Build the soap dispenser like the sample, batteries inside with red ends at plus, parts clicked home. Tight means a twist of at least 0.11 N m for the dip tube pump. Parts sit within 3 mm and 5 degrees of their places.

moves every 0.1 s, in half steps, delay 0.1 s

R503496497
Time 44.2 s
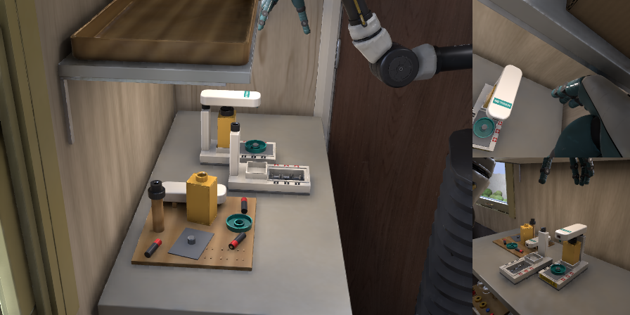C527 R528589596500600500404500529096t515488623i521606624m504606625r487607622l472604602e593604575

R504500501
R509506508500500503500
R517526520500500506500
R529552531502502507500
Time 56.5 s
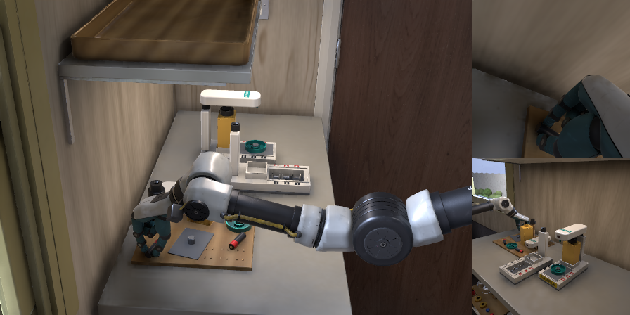C527 R457670480490599503407490535002t515533625i516558626m506544574r490540566l479539559e560631445

R503498497t502516495i503485495m500500497r500500497l501501497
Rt501516495m500500497r500500497
Rm500500497r500500497l500500498
Ri502484494m500500497r500500497l500500498
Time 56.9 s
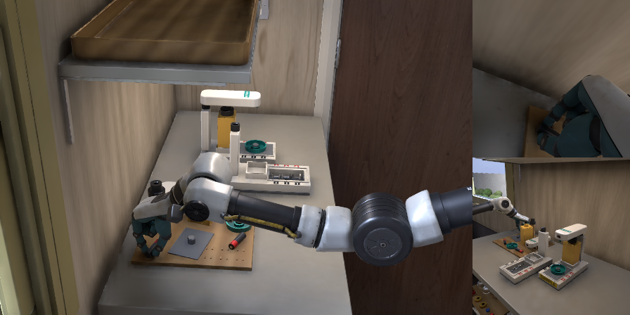C527 R457670480490599503407490535001t515535624i517558626m506544569r490540562l479540555e560632445

hold
Rm500500497r500501497l500501498
hold
Rt502515495m500500497l500501498
hold
Rm500501498r500501499l500501499
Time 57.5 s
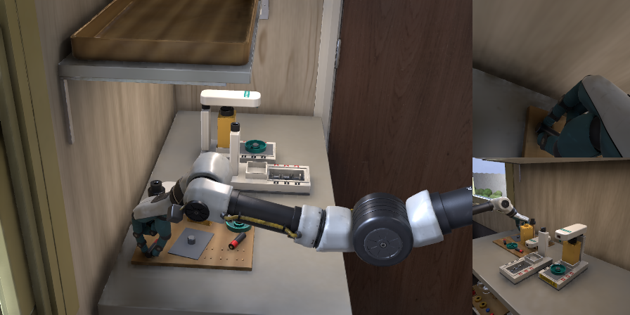C527 R457670480490599503407490535001t515535624i516558626m506544564r490541557l478541552e560632445

R504490496503500500500
R507476496504500499500
R517452494507498496500r499501499
R535428492514494491500
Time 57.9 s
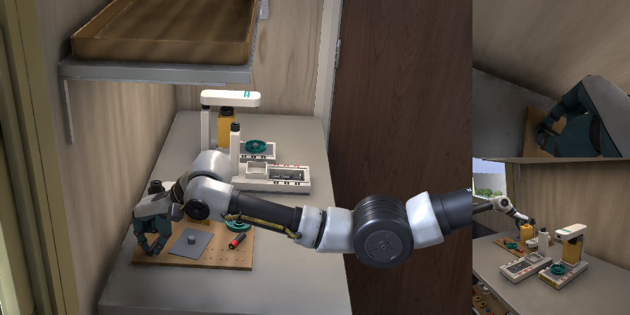C527 R458668480491599505407490535002t515535624i517557626m506545563r490542556l478542551e560632444

R554420499520492488500
R564422514521492487500
R570432534518494487500
R573442551514494488500
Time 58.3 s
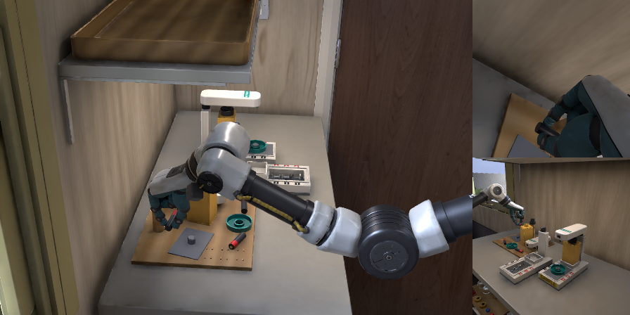C527 R471651484499598519404493529002t515535624i517557626m506545563r490542556l478542551e563637443

R572454561508494491500
R570460571504496493500
R568468574503496494500
R568474577501496493500
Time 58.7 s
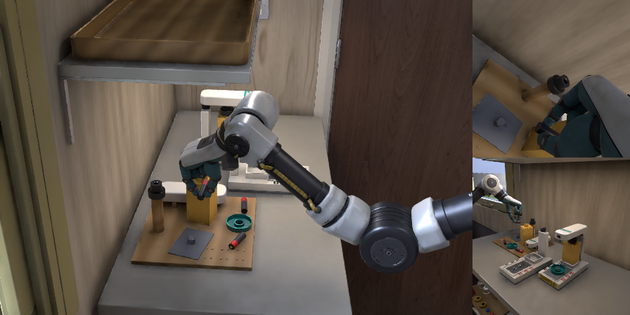C527 R486643498503597523403497525002t515535624i517557626m506545563r490542556l478542551e567640453

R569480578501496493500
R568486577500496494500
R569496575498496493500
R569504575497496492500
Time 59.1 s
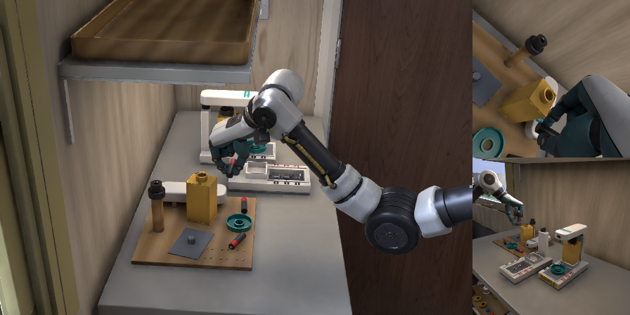C527 R498641513506597524402501522002t515535624i517557626m506545563r490542556l478542551e572641465

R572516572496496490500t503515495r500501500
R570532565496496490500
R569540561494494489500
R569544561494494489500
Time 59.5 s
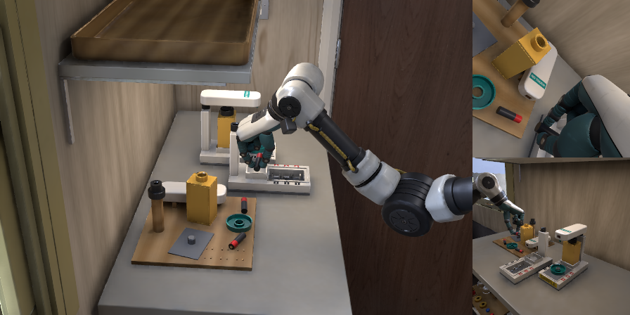C527 R513647528512597521402508519000t517539623i517552624m506545563r490543556l478542551e585642481

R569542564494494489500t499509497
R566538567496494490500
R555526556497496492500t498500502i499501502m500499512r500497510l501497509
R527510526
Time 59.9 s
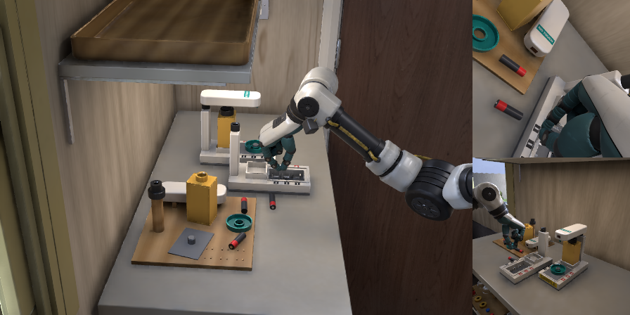C527 R528656543520596518402517514000t516540624i517551625m506544565r490542558l478541553e602641495

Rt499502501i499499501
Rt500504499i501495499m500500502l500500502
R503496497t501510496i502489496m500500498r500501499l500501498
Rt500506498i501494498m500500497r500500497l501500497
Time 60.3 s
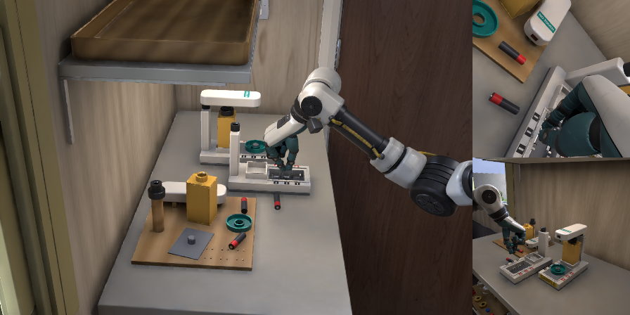C527 R529657544520596518403518514000t515540625i517550625m506544574r490540566l478539559e603641495

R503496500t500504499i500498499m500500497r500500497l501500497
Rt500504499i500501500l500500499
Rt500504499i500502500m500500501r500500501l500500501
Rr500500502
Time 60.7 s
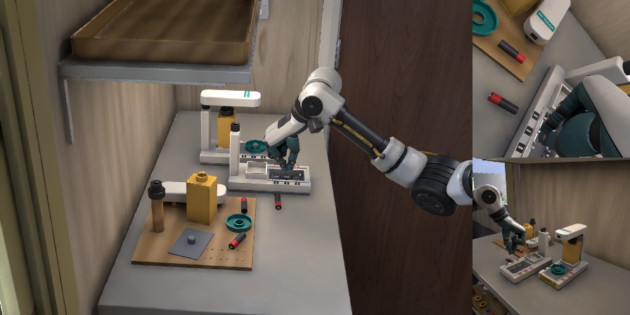C527 R529657544520596518403518514000t515538625i517549625m506544572r490540564l479539558e603640496

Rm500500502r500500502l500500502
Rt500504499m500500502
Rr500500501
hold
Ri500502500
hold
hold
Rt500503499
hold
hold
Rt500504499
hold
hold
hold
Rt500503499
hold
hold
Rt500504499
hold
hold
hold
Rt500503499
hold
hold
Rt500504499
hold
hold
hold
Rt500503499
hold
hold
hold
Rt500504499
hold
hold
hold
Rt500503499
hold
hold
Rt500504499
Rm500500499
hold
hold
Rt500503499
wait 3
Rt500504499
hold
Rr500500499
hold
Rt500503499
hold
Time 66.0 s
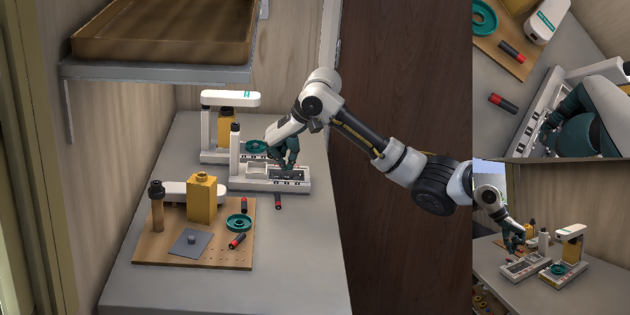C527 R529657544520596518403518514000t514539625i517550625m506544573r490540565l479539559e603640496

hold
hold
Rt500504499
hold
Rl501500499
hold
Rt500503499
hold
hold
hold
Rt500504499i500501500
hold
hold
Ri500502500
Rt500503499
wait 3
Rt500504499
Ri500501500
R501490496t501502499i500503500
R501480493499500501500t500496499i499510501r500500501l500500501
R497488483492496509500t500489499i498516501m500500501
R492510468485492516500t500488500i498520502l500500501
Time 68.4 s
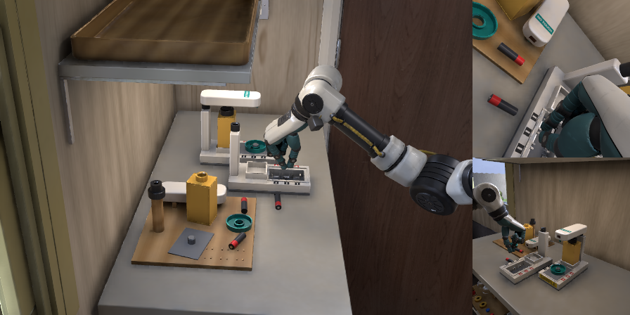C527 R528655542518597516402516512000t514535624i517556627m506544573r490540565l479539559e603640496

R491530458479488522500t500492500i499511499r500500501
R488534455478488523500i499504499
R490528465482490519500
R493520476489494512500t500501500
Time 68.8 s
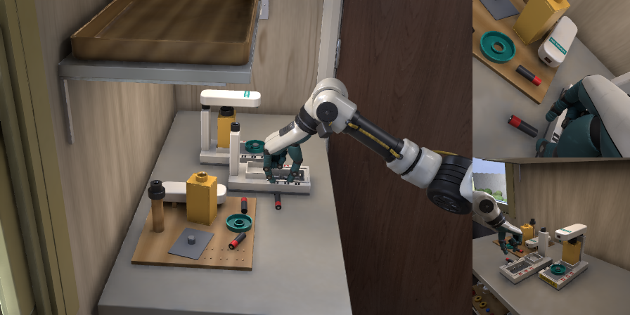C527 R526661535504600504400504504013t514527624i515567626m506544574r490540566l479539559e612642499

R498510487494496506500
R500502494
hold
hold
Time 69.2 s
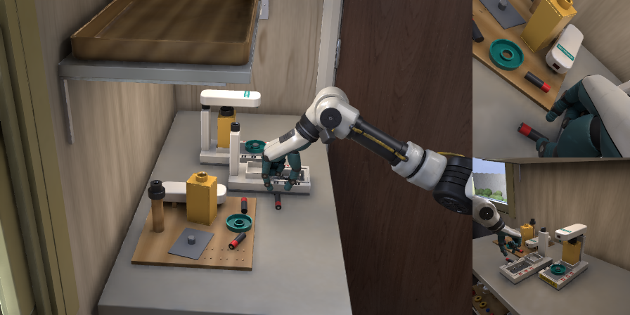C527 R525664533500600500400500501012t514528624i515567626m506544574r490540566l479539559e615642499

hold
hold
hold
R501496499
Rt501501501
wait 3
R501498499
R501508499
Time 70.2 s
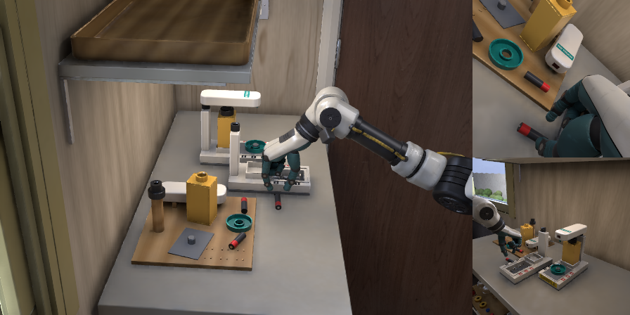C527 R525664533500600500400500501011t515529625i515567626m506544574r490540566l479539559e615642499

R500520497
R501532496
R501534496
R501526499
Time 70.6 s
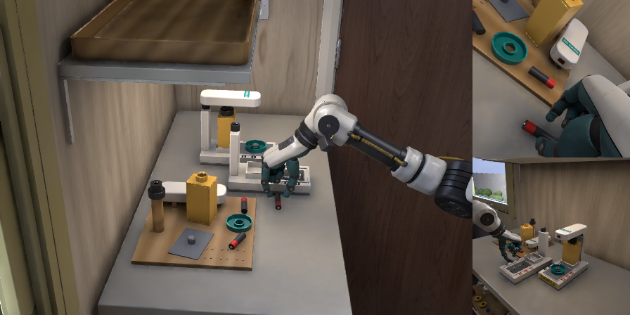C527 R525670533501600500400501501011t515529625i515567626m506544574r490540566l479539559e616645497

R501516499
hold
hold
hold
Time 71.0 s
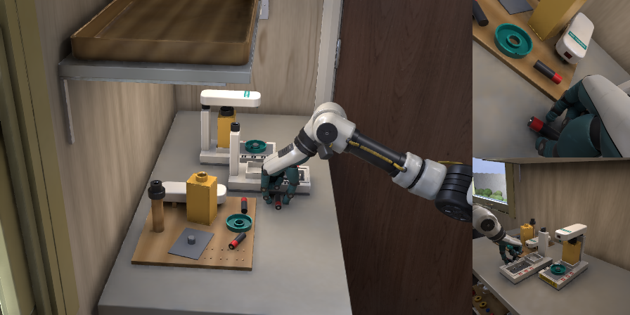C527 R525673533500600500400500501011t515529625i515567626m506544574r490540566l479539559e616645497

Rt499506500i500495500
hold
Rt500506500i501494500
Rt501506500i501494500
Rt501506500i501494500
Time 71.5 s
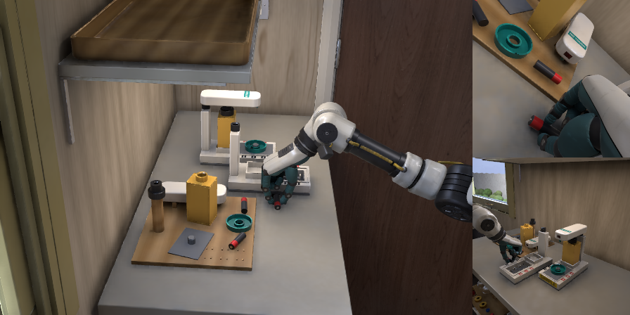C527 R525673533500600500400500501003t515534625i516562626m506544574r490540566l479539559e616645497

Rt501506498i501494498
R501498499t501511496i502489496m500500497r500500497l500501498
Rt501515494i502485494l501500497
Rm500500497r500500497l501500497
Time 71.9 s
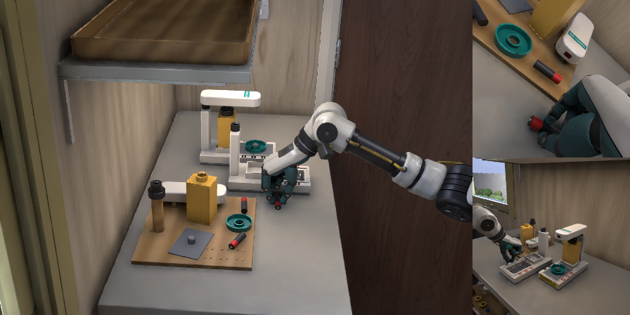C527 R525673533500600500400500501001t515536625i516560626m507544572r490540564l479540558e616645497

Rt501516494i502484494m500500497r500500497l501501498
Rm500500497r500500497l501500498
Rm500500497r500500497l500500498
hold
Rt502516495m500500497r500501497l500500498
